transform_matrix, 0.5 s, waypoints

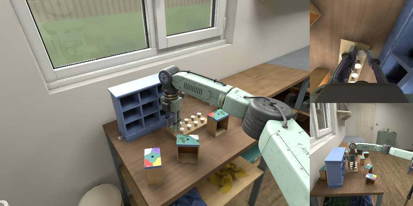R 860 -171 44, 0 0 -100, 96 27 0, 30. Base. Camera 321 188 528, 78 -40 -48, -50 -86 -10
matrix: -0.272 0.962 -0.001 0.860 0.962 0.272 0.001 -0.171 0.002 0.000 -1.000 0.044; gripper: 0.030
base: 0.000 0.000 0.000

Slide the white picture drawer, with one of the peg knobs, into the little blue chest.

matrix: -0.272 0.962 0.000 0.860 0.962 0.272 0.002 -0.171 0.001 0.001 -1.000 0.039
